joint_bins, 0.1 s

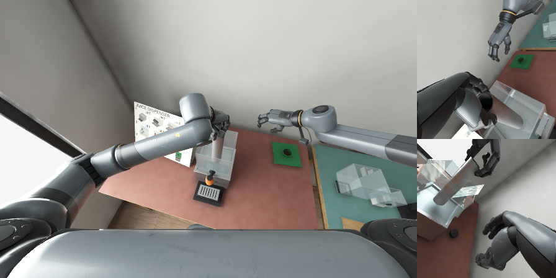R joints 41 87 -74 100 -23 19 77, 557 -272 320, 31 7 -95, 47 86 21, 44, tips 16 16 124, 26 77 125, 6 77 125, -13 40 66. L joints 39 34 -55 124 31 -80 41, 478 -41 379, -1 0 -100, -79 62 1, 41, tips 17 -18 123, 26 -76 125, 6 -75 125, -13 -42 57. Torso joints 838. Base. Head 0 55. Camera 123 0 842, 57 0 -82, 0 -100 0

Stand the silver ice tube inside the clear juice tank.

128 128 128 128 128 128 128 118 128 128 128 128 128 128 128 128 128 128 128 128 128 128 128 128 128 128 128 70 128 128 128 128 128 128 128 128 128 128 128 128 128 128 128 128 128 128
